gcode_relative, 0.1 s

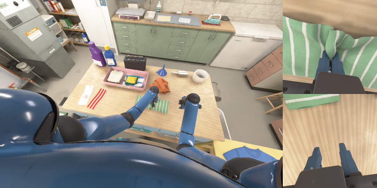R 510 -249 104, 25 0 -97, 97 -2 25, 39. L 524 5 14, 1 1 -100, -1 -100 -1, 8. Base. Camera 96 15 851, 52 11 -85, 21 -98 0

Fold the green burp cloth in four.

T2 G91 G1 X0.0 Y0.0 Z0.0 A0.0 B0.0 C0.0 S4.4
